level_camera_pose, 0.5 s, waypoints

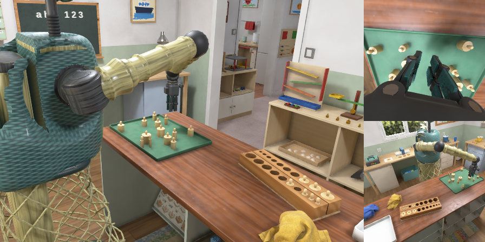R -41 581 1740, 0 100 -1, 42 -1 -91, 24. Base. Camera 727, 1 36 93, 100 -3 0
R490645685500600499542499409024 B500500500

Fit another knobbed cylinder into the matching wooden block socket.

R461648719500600500543500409024
